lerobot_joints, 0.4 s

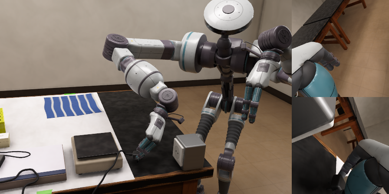R joints -44 144 66 109 35 -71 57, 839 -127 42, 31 -47 -82, 91 41 11, 16, tips 21 31 153, 23 82 155, 9 54 91. L joints 119 53 -53 109 66 -97 47, 763 255 302, 0 0 -100, -100 0 0, 119, tips 22 14 152, 30 -130 154, 6 -130 154. Torso joints 286. Camera 1767 359 693, -83 -42 -36, -47 88 4
{"right_j1.pos": -44.1, "right_j2.pos": 143.7, "right_j3.pos": 66.4, "right_j4.pos": 109.0, "right_j5.pos": 35.0, "right_j6.pos": -71.0, "right_j7.pos": 56.9, "right_grip.pos": 14, "right_thumb_x.pos": 21.3, "right_thumb_y.pos": 31.4, "right_thumb_z.pos": 153.0, "right_index_x.pos": 23.2, "right_index_y.pos": 81.8, "right_index_z.pos": 154.6, "right_middle_x.pos": 8.6, "right_middle_y.pos": 54.1, "right_middle_z.pos": 91.3, "left_j1.pos": 118.8, "left_j2.pos": 52.5, "left_j3.pos": -53.3, "left_j4.pos": 109.1, "left_j5.pos": 66.0, "left_j6.pos": -97.3, "left_j7.pos": 46.7, "left_grip.pos": 100, "left_thumb_x.pos": 21.5, "left_thumb_y.pos": 13.6, "left_thumb_z.pos": 151.9, "left_index_x.pos": 29.9, "left_index_y.pos": -129.6, "left_index_z.pos": 153.6, "left_middle_x.pos": 5.8, "left_middle_y.pos": -130.1, "left_middle_z.pos": 154.5, "t1.pos": 286.0}

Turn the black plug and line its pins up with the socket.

{"right_j1.pos": -42.2, "right_j2.pos": 142.5, "right_j3.pos": 67.6, "right_j4.pos": 109.1, "right_j5.pos": 39.2, "right_j6.pos": -69.2, "right_j7.pos": 55.0, "right_grip.pos": 0, "right_thumb_x.pos": 26.3, "right_thumb_y.pos": 73.8, "right_thumb_z.pos": 136.5, "right_index_x.pos": 31.0, "right_index_y.pos": 40.8, "right_index_z.pos": 136.1, "right_middle_x.pos": 8.6, "right_middle_y.pos": 53.4, "right_middle_z.pos": 85.0, "left_j1.pos": 118.8, "left_j2.pos": 52.5, "left_j3.pos": -53.3, "left_j4.pos": 109.2, "left_j5.pos": 66.0, "left_j6.pos": -97.3, "left_j7.pos": 46.8, "left_grip.pos": 100, "left_thumb_x.pos": 21.5, "left_thumb_y.pos": 13.6, "left_thumb_z.pos": 151.9, "left_index_x.pos": 29.9, "left_index_y.pos": -129.6, "left_index_z.pos": 153.6, "left_middle_x.pos": 5.8, "left_middle_y.pos": -130.1, "left_middle_z.pos": 154.5, "t1.pos": 286.0}
